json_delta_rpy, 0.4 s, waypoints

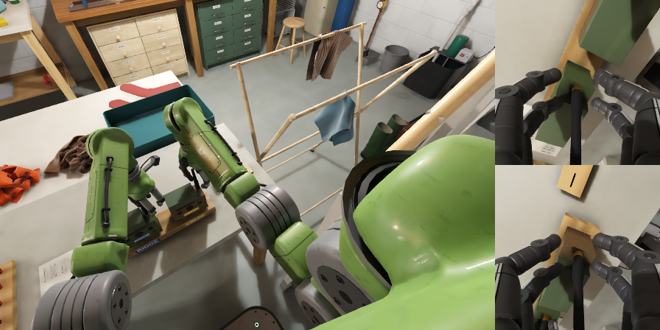R 544 -149 1008, -1 0 -100, -91 -42 0, 34, tips 19 -25 147, 18 25 147, -18 25 147, -18 -24 146. L 544 23 1007, 0 0 -100, -91 -42 0, 35, tips 18 25 147, 18 -26 147, -18 -25 146, -18 25 146. Base. Camera 98 -42 1624, 52 -34 -79, -54 -84 0

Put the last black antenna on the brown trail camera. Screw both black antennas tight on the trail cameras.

{"right": {"position": {"x": 10.1, "y": 12.3, "z": 1.4}, "rotation": {"roll": -0.2, "pitch": -0.2, "yaw": 48.8}, "thumb": {"thumb_x": 0.0, "thumb_y": -0.6, "thumb_z": 0.0}, "index": {"index_x": 0.0, "index_y": 0.1, "index_z": -0.1}, "middle": {"middle_x": 0.0, "middle_y": -0.4, "middle_z": 0.1}, "ring": {"ring_x": 0.0, "ring_y": -0.3, "ring_z": 0.1}}, "left": {"position": {"x": 10.2, "y": 12.3, "z": 1.7}, "rotation": {"roll": -0.1, "pitch": -0.1, "yaw": 48.9}, "thumb": {"thumb_x": 0.0, "thumb_y": 0.6, "thumb_z": 0.0}, "index": {"index_x": 0.0, "index_y": 0.2, "index_z": -0.1}, "middle": {"middle_x": 0.0, "middle_y": -0.2, "middle_z": 0.0}, "ring": {"ring_x": 0.0, "ring_y": -0.6, "ring_z": -0.1}}, "base": {"forward": -0.1, "left": 0.0, "turn_left": 0.0}}
